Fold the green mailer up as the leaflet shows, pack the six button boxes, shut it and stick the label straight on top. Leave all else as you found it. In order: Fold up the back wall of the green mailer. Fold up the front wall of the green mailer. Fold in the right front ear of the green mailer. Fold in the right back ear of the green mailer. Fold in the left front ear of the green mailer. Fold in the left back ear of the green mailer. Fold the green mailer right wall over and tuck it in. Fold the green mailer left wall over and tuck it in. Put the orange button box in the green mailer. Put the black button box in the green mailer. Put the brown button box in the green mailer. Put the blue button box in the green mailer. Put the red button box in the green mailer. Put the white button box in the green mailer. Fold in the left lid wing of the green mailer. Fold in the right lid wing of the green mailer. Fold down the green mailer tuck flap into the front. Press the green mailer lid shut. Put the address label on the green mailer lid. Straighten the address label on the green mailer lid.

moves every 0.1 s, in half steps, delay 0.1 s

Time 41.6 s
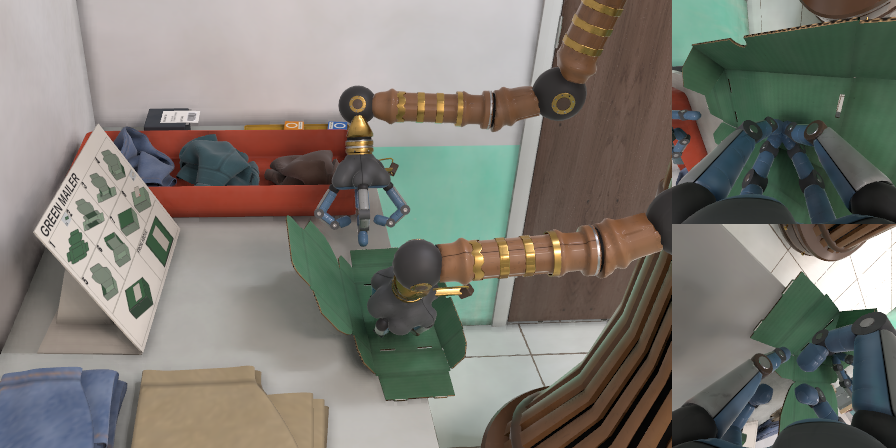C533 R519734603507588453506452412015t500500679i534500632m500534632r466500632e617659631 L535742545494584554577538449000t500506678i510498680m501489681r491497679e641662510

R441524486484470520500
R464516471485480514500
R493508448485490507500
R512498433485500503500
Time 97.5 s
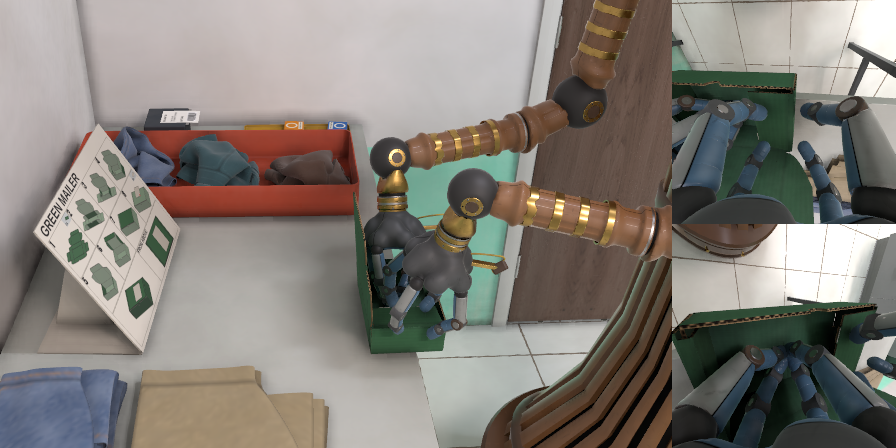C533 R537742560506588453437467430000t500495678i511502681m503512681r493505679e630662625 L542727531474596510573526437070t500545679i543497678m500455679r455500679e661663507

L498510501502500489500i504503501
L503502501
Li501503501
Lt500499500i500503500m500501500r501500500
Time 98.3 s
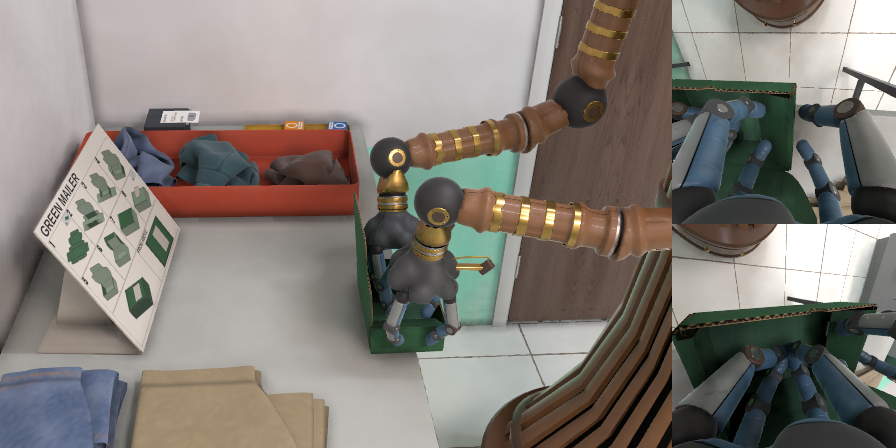C533 R537742560506588453437467430000t500495678i511502681m503512681r493505679e630662625 L542734531495599511577510437060t500540679i545499680m500460679r460500679e648663510

L503526501483500496500m500502499r502500499
L502526499t500496498i494500497m499507497r508500497
L502518499t500496498
hold
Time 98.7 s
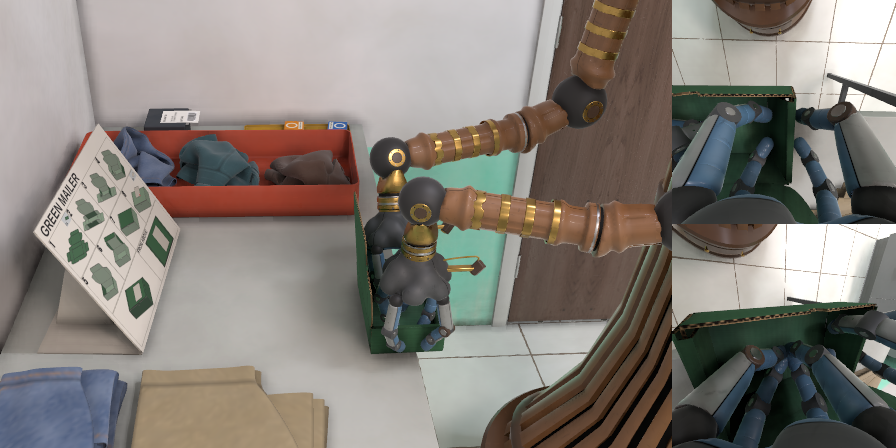C533 R537742560506588453437467430000t500495678i511502681m503512681r493505679e630662625 L541739531500600500577500437049t500534678i536500679m501465678r466500678e644662512

Lm499505498r503500499
Lt500498500i496500499m499505498r504500499
Lt500498499i495500498m499506497r505500498
Lt500497498i495500498m499507497r506500497
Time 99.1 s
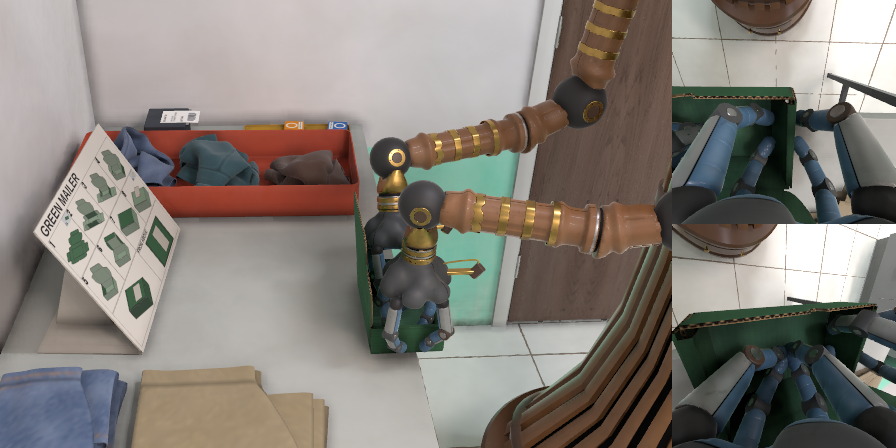C533 R537742560507588453437467430000t500495678i511502681m503512681r493505679e630662625 L542740531500600500577500437042t500531677i531500676m501469677r471500677e644662512

Lt500495498i493501498m499508497r508500497
L499500498t500494498i494501498m499508497r509500496
Li494501498m499508497r509499496
Lt500494498i492501497m499509497r510499496
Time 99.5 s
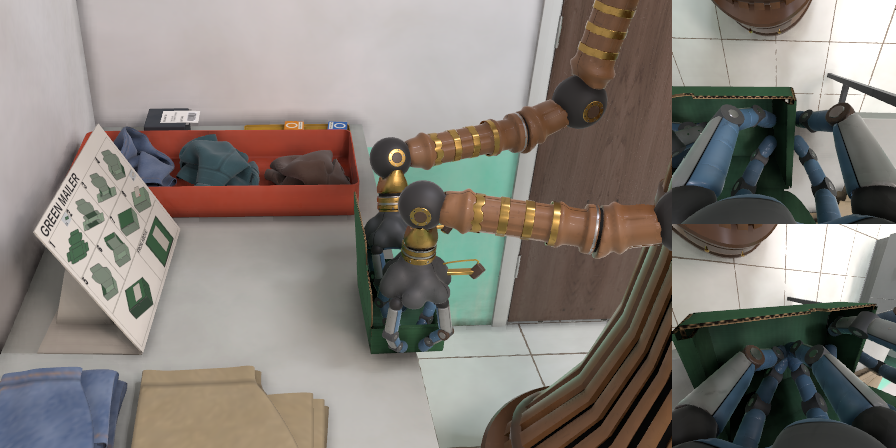C533 R537742560506588453437467430000t500495678i511502681m503512681r493505679e630662625 L541740531500600500577500437036t500528676i528499676m501472676r473501676e643662512

Lt500496499i494501498m498507498r507499498
Lt500499500i498501499m498503499r503499499
Lt500496498i494502498m498507497r507499497
L502502496t500491495i488502494m498513493r514499493
L501502494t500488495i485502493m498516492r517499492
L501502494t500489495i484501492m498517492r517499491
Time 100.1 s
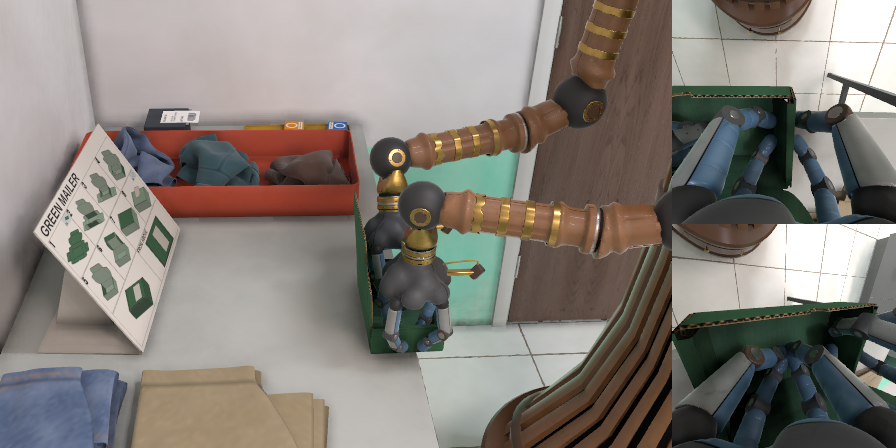C533 R537742560506588453437467430000t500495678i511502681m503512681r493505679e630662625 L541740531500600501577500437033t500527676i527498676m502474676r475501676e644662511

L503504493t500489495i483502492m497517492r516499491
L503506493i483503492m496517492r516498491
L501506494t500490495i484503492m496517491r516498491
L501506494t500490495i486503492r516498491
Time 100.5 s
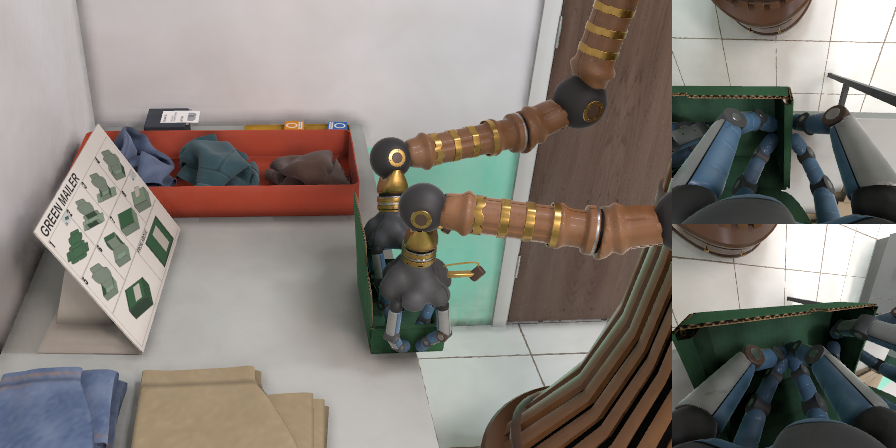C533 R537742560506588453437467430000t500495678i511502681m503512681r493505679e630662625 L541740530500600501577501436023t500522675i521497674m503479674r480502674e644662511

L502506496t500491495i487503492m497514492r515499491
Lt500492495m498513492r515499491
L503502501t500493496i489501494
Lt500493496i489501494m499512493r513499492
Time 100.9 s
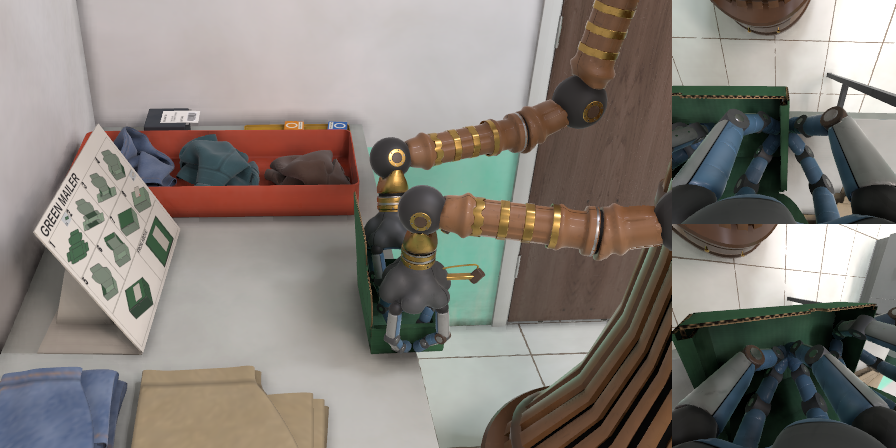C533 R537742560507588453437467430000t500495678i511502681m503512681r493505679e630662625 L541741529500600500577500437014t500518672i516498671m502484671r484502671e644662511

Lt500490496i487501494m499514493r516499492
Lt500491496i488501494m499513493r515499492
Lt500496498i495501497m499506497r507499497
Lt500501499i500500499m500500499r499500499
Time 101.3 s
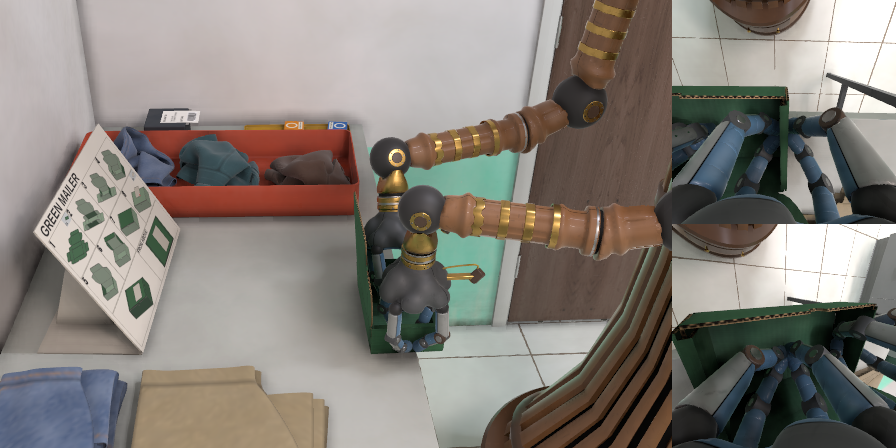C533 R537742560506588453437467430000t500495678i511502681m503512681r493505679e630662625 L541741529500600500577500437012t500517673i515498671m502485672r486502672e644662511

Lt500502499i501500499m500499499r498499499
Lt500502499i502500499m500498499r497499499
Lt500502500i502501500m500498500r497499500
Lt500503500i503501500m499497500r497499500
